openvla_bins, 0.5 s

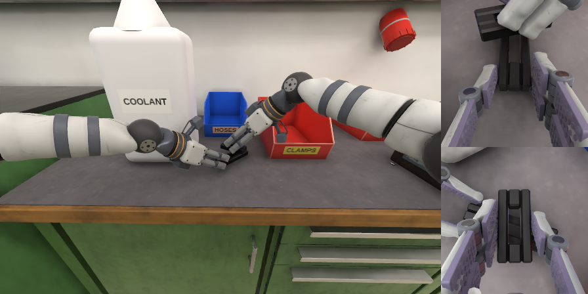R 48 -15 532, -55 51 66, 52 -40 75, 35. L -10 35 510, 62 25 74, 66 34 -67, 36. Camera 304, 0 -88 -48

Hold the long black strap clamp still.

128 138 132 128 130 129 42 128 128 128 128 128 128 59
